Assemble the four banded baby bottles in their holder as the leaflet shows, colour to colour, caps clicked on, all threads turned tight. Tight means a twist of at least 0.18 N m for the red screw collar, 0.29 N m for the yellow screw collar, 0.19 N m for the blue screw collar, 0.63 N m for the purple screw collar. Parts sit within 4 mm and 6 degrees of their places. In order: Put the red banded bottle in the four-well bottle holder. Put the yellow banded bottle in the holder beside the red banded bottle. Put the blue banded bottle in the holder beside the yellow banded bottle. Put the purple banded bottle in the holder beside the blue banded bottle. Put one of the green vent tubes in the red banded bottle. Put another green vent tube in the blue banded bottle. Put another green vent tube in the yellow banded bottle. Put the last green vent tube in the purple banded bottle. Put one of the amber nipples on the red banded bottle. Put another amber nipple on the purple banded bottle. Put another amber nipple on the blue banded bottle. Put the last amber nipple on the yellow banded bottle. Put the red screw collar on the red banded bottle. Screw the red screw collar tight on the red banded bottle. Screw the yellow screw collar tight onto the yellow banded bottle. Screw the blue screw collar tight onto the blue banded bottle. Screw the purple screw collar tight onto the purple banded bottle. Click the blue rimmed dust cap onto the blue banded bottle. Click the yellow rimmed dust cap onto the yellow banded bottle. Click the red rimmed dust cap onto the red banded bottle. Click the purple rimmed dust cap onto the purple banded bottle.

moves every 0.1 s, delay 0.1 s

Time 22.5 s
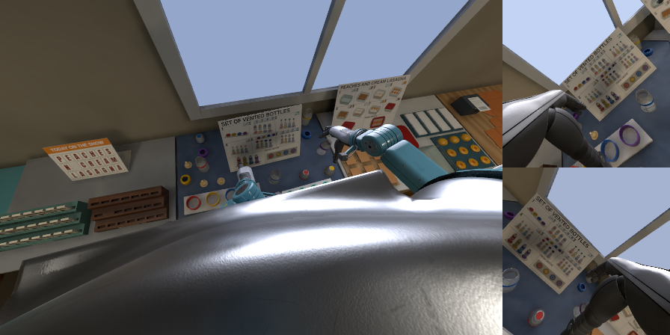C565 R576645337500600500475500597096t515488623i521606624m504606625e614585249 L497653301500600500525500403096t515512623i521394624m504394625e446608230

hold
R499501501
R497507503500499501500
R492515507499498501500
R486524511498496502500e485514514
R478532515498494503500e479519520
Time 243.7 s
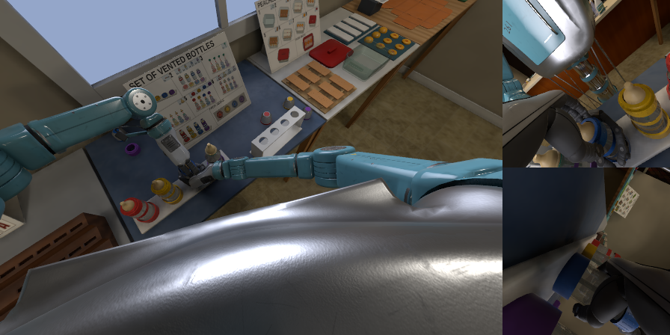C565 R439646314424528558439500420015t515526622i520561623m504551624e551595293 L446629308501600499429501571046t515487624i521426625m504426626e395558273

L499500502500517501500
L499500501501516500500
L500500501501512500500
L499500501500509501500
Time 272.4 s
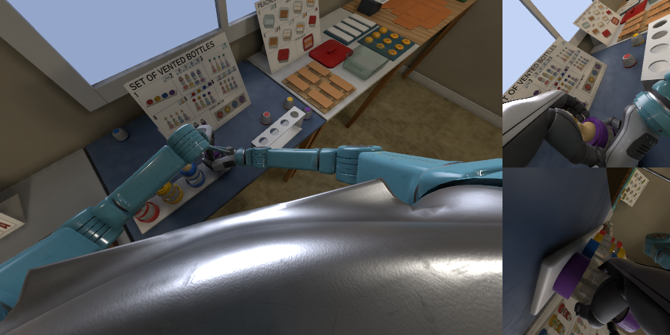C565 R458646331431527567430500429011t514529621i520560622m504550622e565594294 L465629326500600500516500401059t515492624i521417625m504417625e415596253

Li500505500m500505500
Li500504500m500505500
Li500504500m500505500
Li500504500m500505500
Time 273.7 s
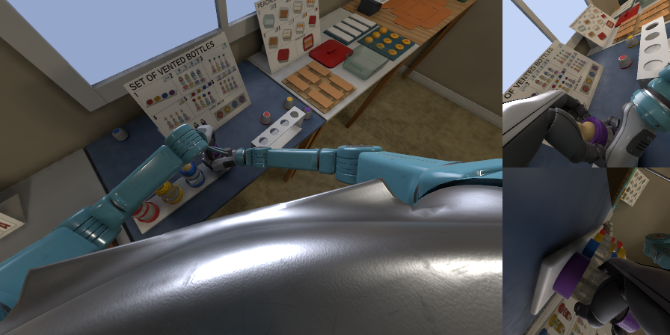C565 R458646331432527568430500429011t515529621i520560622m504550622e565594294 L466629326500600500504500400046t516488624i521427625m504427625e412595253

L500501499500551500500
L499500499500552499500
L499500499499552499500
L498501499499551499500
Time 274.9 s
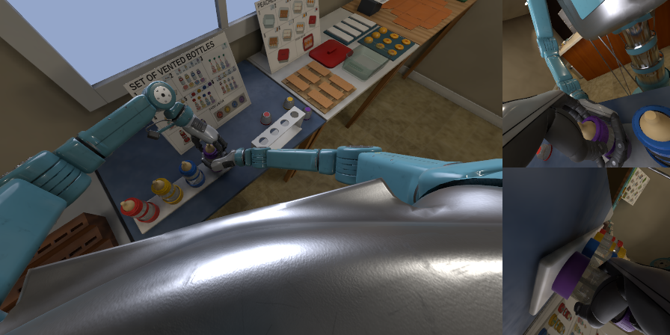C565 R458646331432527568429500430011t515529621i520560622m504550622e565594294 L466629325501600500404501527045t522487624i521426625m503428625e408573274

L498501499500517501500t491463490
L498501499500514501500t488463490
L498500499500511501500
L498500499500509501500t484464490i502527492
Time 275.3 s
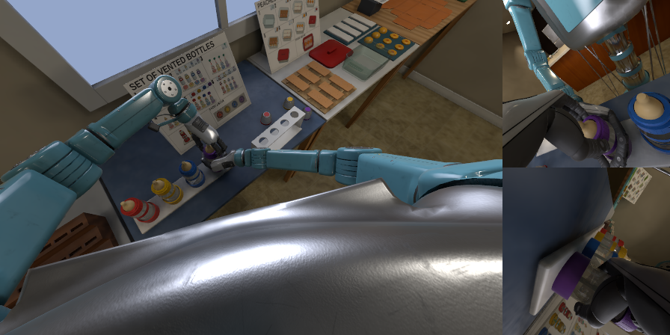C565 R458646331433527569428500431011t515529621i520560622m504550622e565595293 L466629325501600500411501546044t526486624i518426625m503430625e413571278

R500500500500500500500 L500500500500499500500
Lt482464490
Lt482463489i502527492
hold
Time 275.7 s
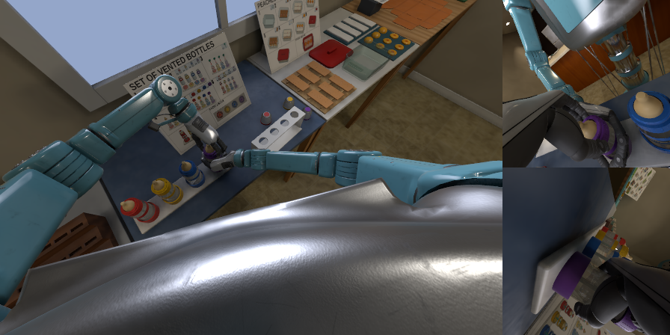C565 R458646332435528571426501433011t515529621i520560622m504550622e565596292 L466630325501600500411501545044t524487624i519426625m503429625e413572278

Lt482463489i502527492
hold
Lt481463488
L500500500500507500500
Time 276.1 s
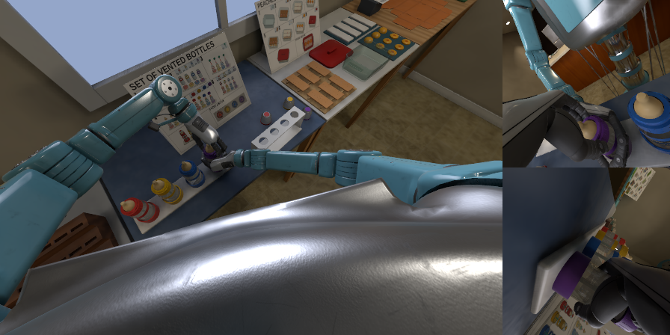C565 R458646332435528571426501433011t515529621i520560622m504550622e565596292 L466629325501600500411501545044t523487624i520426625m503429625e413572278

L500500500500510500500
L500500500500509500500
L500500499500507500500
R500500500500500500500 L500500500500499500500
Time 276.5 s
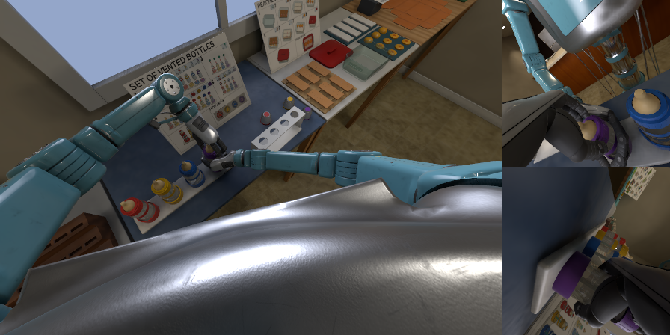C565 R458646332436528571426500433011t516529621i520560622m504550622e565596291 L466630325501600499414501550045t522487624i520426625m503429625e415571279

hold
hold
hold
hold
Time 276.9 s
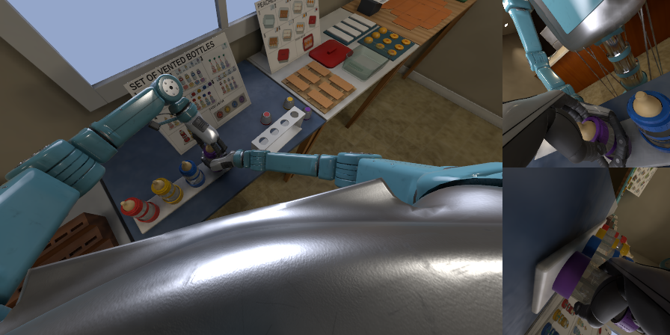C565 R458646332438528573424500435011t516529621i520560622m504550622e565596290 L466630325501600499412501547045t519487624i521426625m503429625e414571278

Rt500520494i500492498m500497499 L500499500t493472494i500518495m501509497
R500500498t500506499i500498500m500499500 Lt496492499i500505499m501503499
R501499498t500499500i500501500m500501500 L500498500t500501500i500499500m500499500
Ri500501500m500501500 Lt498501500i500499500m500499500
Rt500500499i500501500m500502500 L500498500t498502500i500499500m500498500
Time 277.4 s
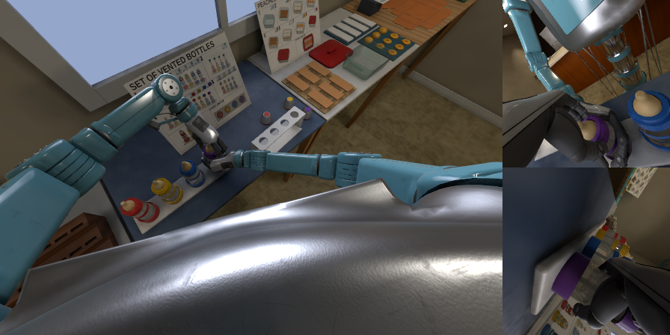C565 R458646331437528572425500434015t515526622i520562622m504551623e565596291 L466629325501600499412501548047t521488624i521424625m503428625e414571278

R502500499t500500499i500502500m500502500 L499498500t499502500i500499500m500498500
Rt500495501i500508501m500509501 L499496500t498505500i500495500m500492500
R502500499t500487502i500518502m500519501 L500492500t497505500i501490500m500489500
R503499497t500479503i501525502m500532501 L500485499500497500500t497502500m501491500
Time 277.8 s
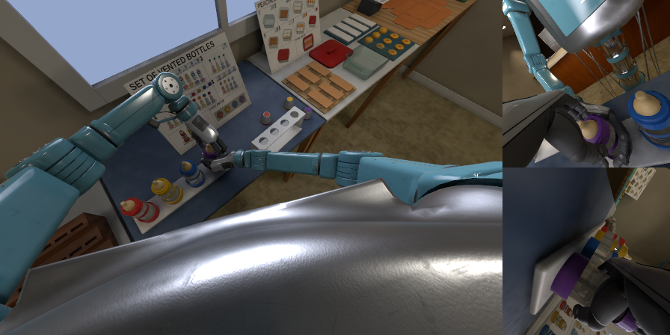C565 R459646331436528571426500433022t515524621i520566623m504555623e566596291 L466628325501600500413501550054t519491624i521421625m503424625e415571279

R505497494t500480502i501523502m500523502 L498478499500493500500t497499500i500497500
R510495489i501515501m500520501 L490471498500483500500
R516493483t500495500i500505500 L482468497500474500500
R526490472t501500500i500499500 L473474496500470500500t499499500
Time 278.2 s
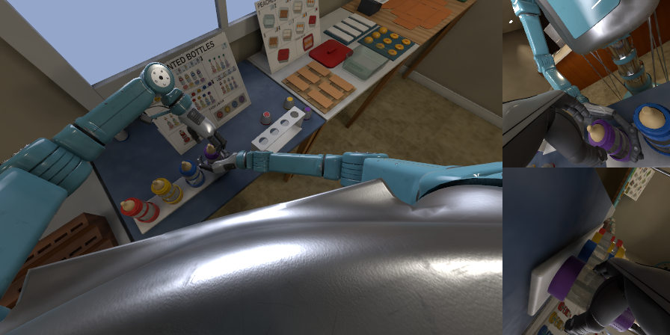C565 R461645328436528571426500433073t515501624i521594626m504586625e569596290 L464619325501600500408501539063t516493624i521414626m504415625e408569276

R534485466499501500500t500501500 L467483495500470500500
R543480474493506500500m500501500 L465491494499470499500e462496466
R547477488488511500500 L465496494499469499500
R550476501484514500500 L464499495500469500500
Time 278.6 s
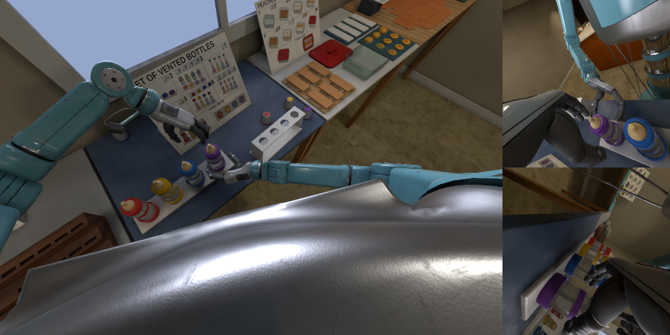C565 R475639317438531572423498436076t515501624i521593626m504592625e587595282 L451611323501600500400501495062t515492624i521414626m504415625e391567264

R551475509482516500500 L465500495500470500500
R552475514481517500500 L466500495500470500500
R552476517481517500500 L466500495499469500500
R552479520481517500500 L465500495500469500500
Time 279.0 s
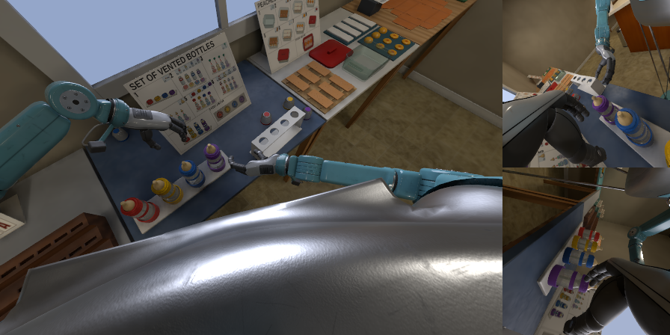C565 R498629319455551574411485457076t515501624i521593626m504592625e606587274 L436611321501600500412501452062t515492624i521414626m504415625e380565249

R552482523480518500500 L464501495500470500500
R550487527480518500500 L463501494500470500500
R549493531480518500500 L463500495500469500500
R547499536479519500500 L463500495499470500500
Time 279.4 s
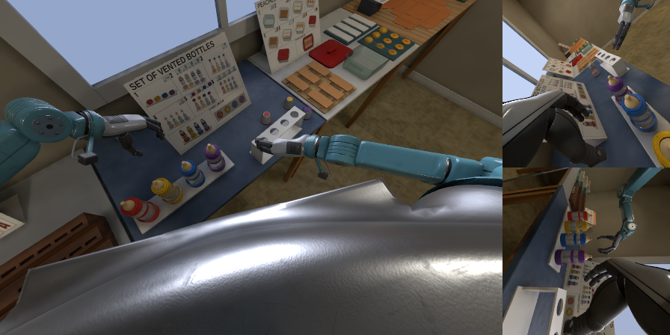C565 R520622328473571565404476486076t515501624i521593626m504592625e619572274 L421611318501600501442501419062t515492624i521414626m504415625e373561235

R545504539479518499500 L463500495499472500500
R542507540480517499500 L468500495500476500500
R540509540482517499500 L475500496500482500500
R538509538483516499500e496494512 L486500498500490501500
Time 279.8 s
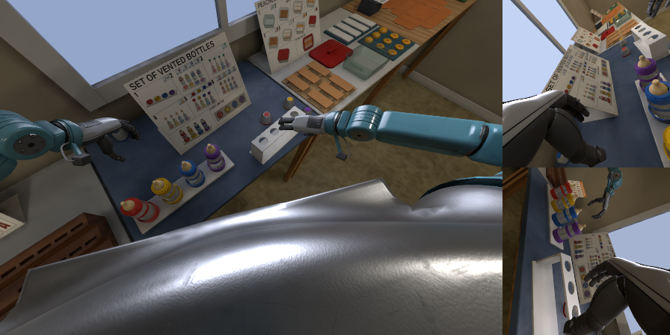C565 R540624343489588545404478519076t515501624i521593626m504592625e623558280 L406611316501600500478500402062t515492624i521414626m504415625e370557226

R538509537483515500500
R539509538482515500500 L500500500500500500500
R539510539482515500500
R536509537485514500500
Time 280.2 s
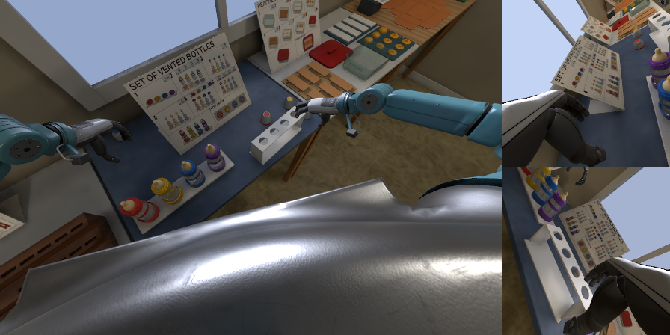C565 R557628359497597523411487545076t515501624i521593626m504592625e620557286 L402611316500600500487500401062t515492624i521414626m504415625e370557225

R532508532487512500500
R526507525490509499500
R520505519493506499500
R511503510497504499500
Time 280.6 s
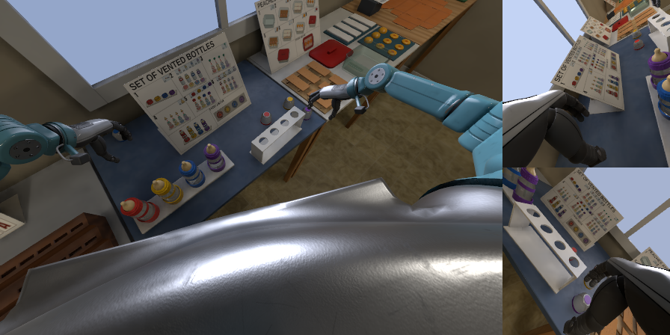C565 R570632372499600503420497560076t515501624i521593626m504592625e612562293 L402611316500600500487500401062t515492624i521414626m504415625e370557225

R504501503
hold
hold
B501500501
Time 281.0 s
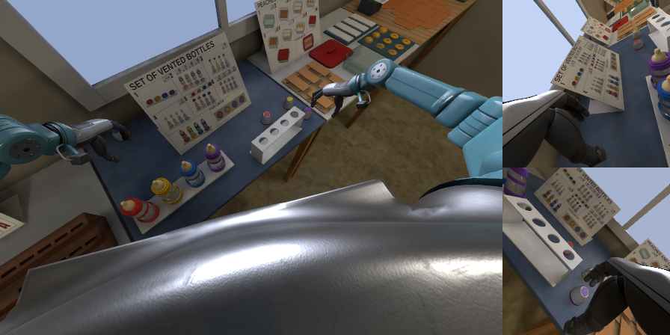C565 R573632374500600501422499563076t515501624i521593626m504592625e610562295 L402611316500600500487500401062t515492624i521414626m504415625e370557225

B509501505
B523502512
B538504519
B549505525
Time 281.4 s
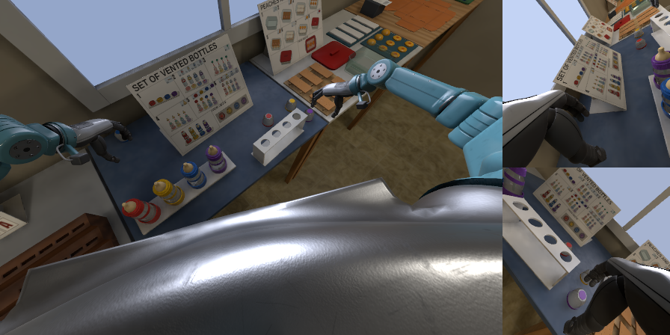C565 R573632375500600501423499563076t515501624i521593626m504592625e610562297 L402610316500600501487501401062t515492624i521414626m504415625e369557226

B552506526
B547505524
B536504519
B520502511
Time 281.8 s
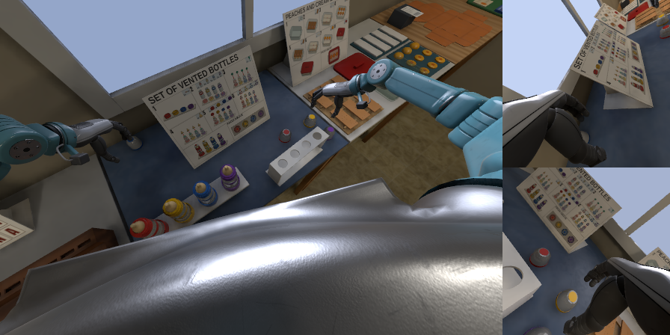C565 R573633374500600500422500563076t515501624i521593626m504592625e611562295 L402611315500600500487500401062t515492624i521414626m504415625e370557224

hold
hold
hold
hold
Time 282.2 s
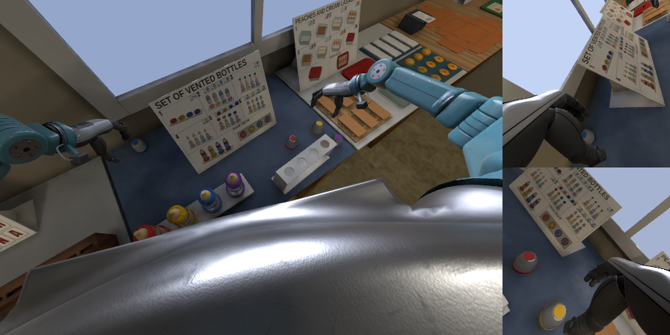C565 R573632374500600501422500563076t515501624i521593626m504592625e610562296 L402611316500600500487500401062t515492624i521414626m504415625e370557225

R499501502
hold
hold
hold
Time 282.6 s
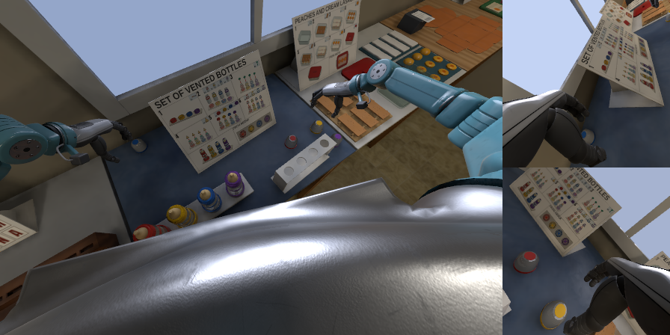C565 R573632374500600501422500563076t515501624i521593626m504592625e611562295 L402611316500600500487500401062t515492624i521414626m504415625e370557225

hold
R501514496500501500500t500505500i500496500m500495500 L494508509500501501500
R503528491499502500500 L487517519501503503500
R503532492499502500500t500505500i500496500m500495500 L481525528501505505500
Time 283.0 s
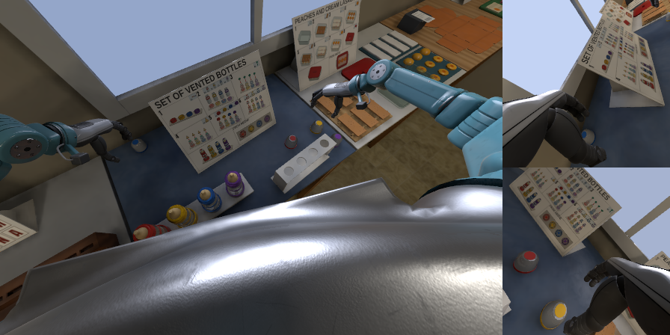C565 R573634374500600501423499564074t515502624i521592626m504591625e610563295 L401612317500600500486500401062t515492624i521414626m504415625e370558226

R501526497t500504500i500496500m500497500 L478529533501506506500
R500515499500501500500t500501500i500501500m500499500 L476531535502507506500
Rt500508500i500496500m500497500 L475532535502507507500
Rt500501500i500499500m500499500 L476532534502506507500
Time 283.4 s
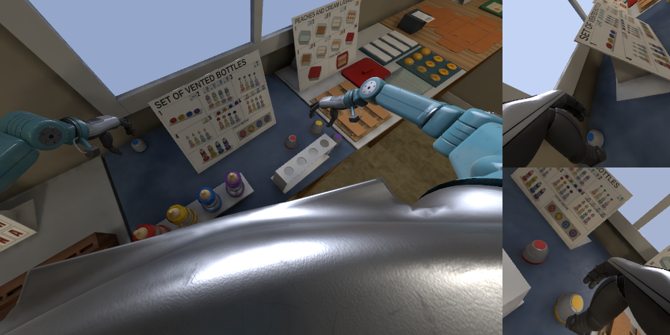C565 R574645371500600500424500565064t515507624i521587626m504586625e608568294 L392624330493600502478500402062t515492624i521414626m504415625e375565236

Rt500505500i500497500m500498500 L479532531502506507500
Rt500498500i500499500m500501500 L482531526502505506500
Rt500498500 L486528520502504505500
Rm500501500 L491525512501503504500
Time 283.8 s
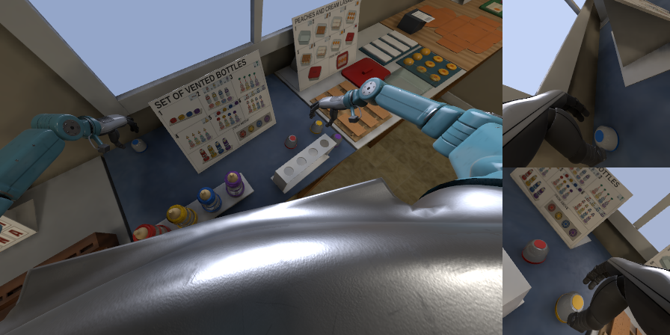C565 R574645371500600500424500565059t515511624i521585626m504585625e608568294 L383637343484599505469500405062t515492624i521414626m504415625e383571249

L495520506
L498511502501501501500
L500504501
hold
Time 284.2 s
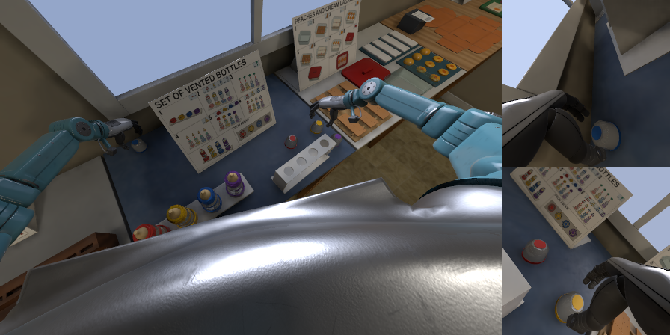C565 R574645371500600500424500565061t515509624i521585626m504585625e608568294 L380645346481598507466500406062t515492624i521414626m504415625e388574255

L500500500
R500502500 L500502500
R500513500 L500512500
R500523500 L500523500
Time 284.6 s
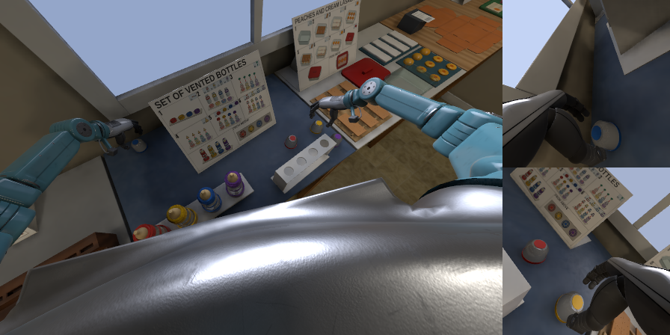C565 R574645371500600500424500565061t515509624i521585626m504585625e608568294 L380646347481598507466500406062t515492624i521414626m504415625e389574255

R500526500 L500525500
R500521500 L500521500
R500512500 L500512500
hold
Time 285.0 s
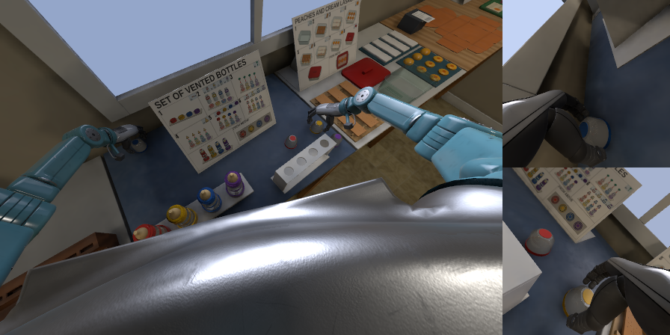C565 R574655371500600500424500565061t515509624i521585626m504585625e602574295 L380655347481598507466500406062t515492624i521414626m504415625e394577258

hold
hold
Rt500505500i500496500m500495500 Lt500495500i500504500m500505500
hold
Rt500505500i500496500m500495500 Lt500495500i500504500m500505500
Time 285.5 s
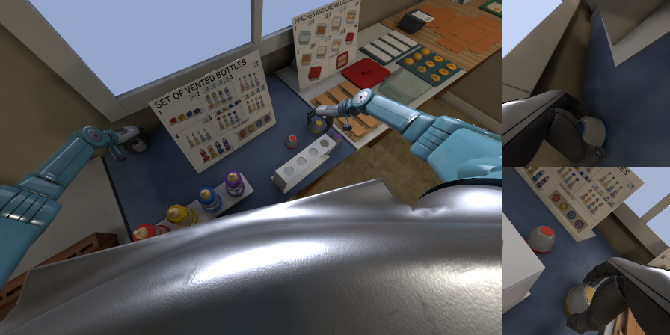C565 R574656371500600500424500565060t515510624i521584626m504584625e601574296 L380656347481598507466500406060t515491624i521415626m504416625e395578259

Rt500504500i500496500m500495500 Lt500496500i500505500m500505500
Rt500504500i500495500m500495500 Lt500496500i500505500m500505500
Rt500504500i500495500m500495500 Lt500496500i500505500m500505500
Rt500499500i500494500m500499500 Lt500501500i500505500m500505500
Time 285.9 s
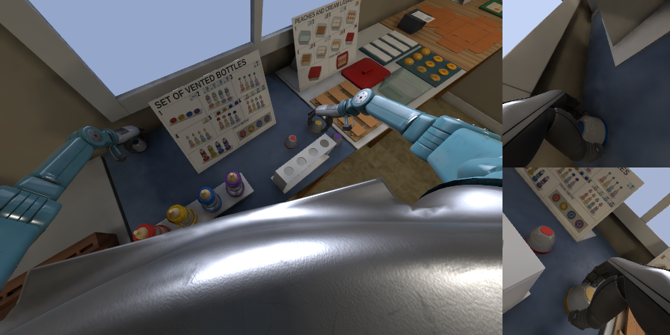C565 R574656371500600500424500565048t515515624i521578626m504578625e601574296 L380656347481598507466500406048t515485624i521421626m504423625e395578259

Rt499500500i500499500 Lt500496500i500503500m500501500
Rt500512499i500494499m500497499 Lt501484498i500509499m500504499
Rt502524495i500488497m500493498 Lt502472494i500514497m500506498
Rt503530492i500482495m500490497 Lt502471493i500517496m500509497
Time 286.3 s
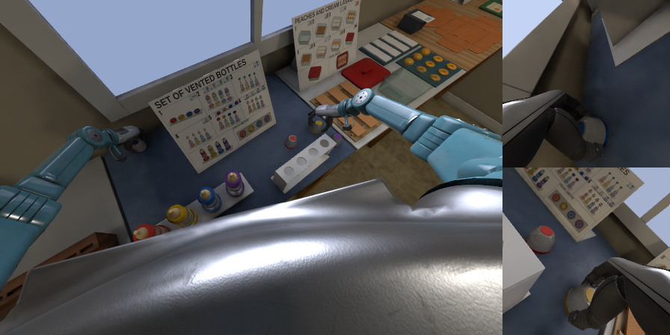C565 R574656371500600500424500565046t515515625i521576626m504577625e601574296 L380656347481598507466500406045t515485625i521424626m504425626e395578259

Rt502528493 Lt502470492i499521495m501512497
R497492499t502528492i499480495m500488497 L501493498
R491479496t502527493 L503481496500498500500
R483471491i499482496 L506471491500497500500m500510497
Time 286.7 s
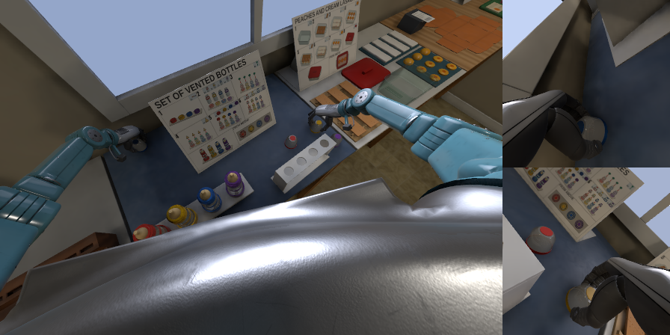C565 R574655371500600500424500565039t515520624i521573625m504575625e602574295 L380655346481598507466500406039t515481624i521426625m504427625e394577258

R472472486500501500500e520479495 L510468485500496500500e472486474
R464475482 L513468480500495500500
R461478480 L516468477500495499500
R458479480500501501500 L519466474500494499500
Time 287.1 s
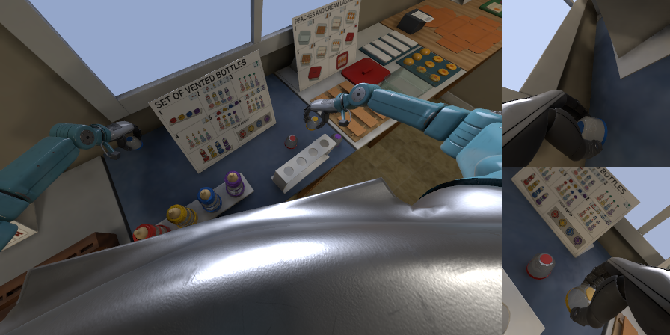C565 R563643366501600500425500566038t515520624i521572625m504573625e610566293 L384642341479598506472500404038t515480624i521427625m504427625e383572247

R456479479 L521463471500493499500
R454479477499501500500 L522462469499493499500
R451478476499502500500 L522463470499493499500
R450477476 L521467472500494499500
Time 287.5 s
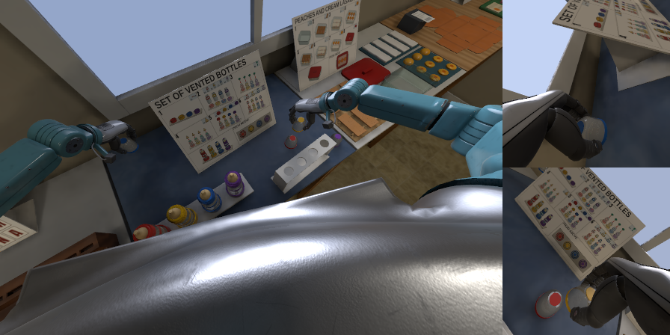C565 R545634357500600500425500567038t515520624i521572625m504573625e611564293 L392627329479598504481500402038t515480624i521427625m504427625e376567235

R450477476500501501500 L518471475500495499500
R450477476500501501500 L515476479499496499500
R449477476 L512481484499497500500
R449477476500501500500e470512517 L508487490
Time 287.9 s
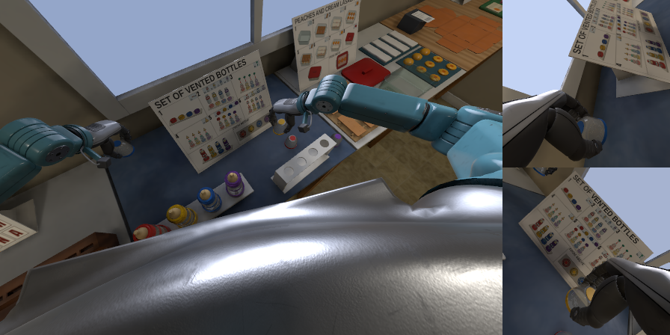C565 R524625347500600500427500568038t515520624i521572625m504573625e605568297 L400614318480598503489501401038t515480624i521427625m504427625e372562228

R450477475500502500500e466512518
R450478475e461512518
R450478475499501500500 L500500500500500499500
R450477476 L500500500
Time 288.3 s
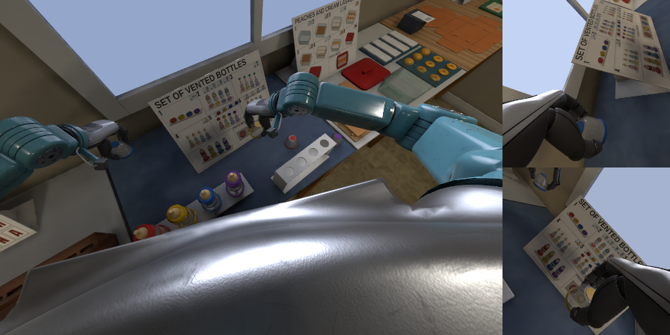C565 R502615336500600500428500570038t515520624i521572625m504573625e591574304 L402611315479598502490500400038t515480624i521427625m504427625e372561227

R451478476500501500500
R454480478
R459481480
R466484483
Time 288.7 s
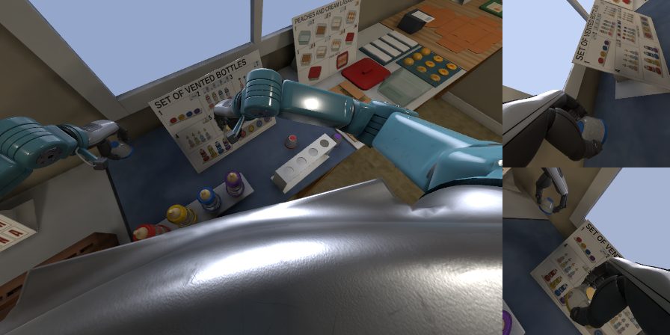C565 R482606326500600500429500571038t515520624i521572625m504573625e570577310 L402611315480598502490500400038t515480624i521427625m504427625e371561227

R474488487500501501500
R483493492
R493497496
hold
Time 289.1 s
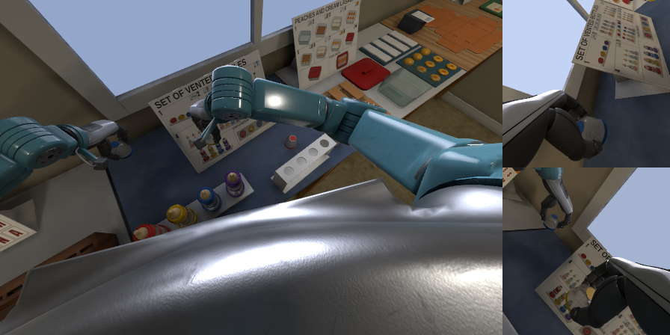C565 R470600320499600500430500571038t515520624i521572625m504573625e557576311 L402611315480598502490500400038t515480624i521427625m504427625e372561227

hold
R500500500
B499500501
B493502509
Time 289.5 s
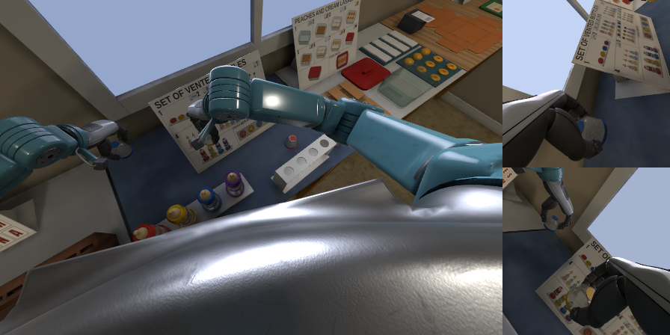C565 R470600320499600500430500571038t515520624i521572625m504573625e556576311 L402611315480598502490501400038t515480624i521427625m504427625e371561227

B483505525
B472508542
B464510555
B458511563
